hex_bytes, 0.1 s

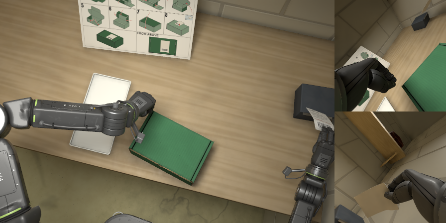R 487 1044 288, 34 32 89, 11 -95 30, 0, tips 13 35 104, 16 44 105, 4 42 105, -11 40 102, -23 40 92. L -57 1033 348, 6 100 7, -62 9 -78, 0, tips 12 -35 103, 18 -42 105, 4 -41 105, -11 -42 102, -23 -44 92. Base. Camera 2043, 0 95 32, 100 0 0

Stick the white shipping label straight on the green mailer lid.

8008057FB800800800FE1800800800800800800800800800800800800800800800800800800800800800FFF800800800800800800800800800800800800800800800800800800
